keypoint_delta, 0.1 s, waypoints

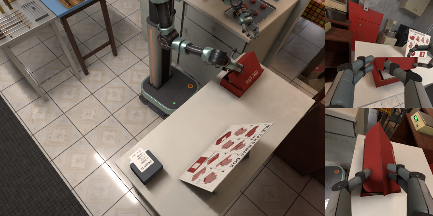R 431 1033 852, 64 70 32, 68 -31 -67, 37, tips 0 -27 145, 12 26 146, -12 29 146. L 551 993 1056, 34 27 -90, -88 -24 -41, 22, tips 0 20 145, 12 -19 146, -12 -19 146. Base. Camera 2024, 1 87 49, 100 -1 0

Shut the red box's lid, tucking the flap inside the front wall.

R488517513534491465506489491t500503499i500498500m500495499 L500499500503502502495499497t500500500i500500500m500500500 B500501500
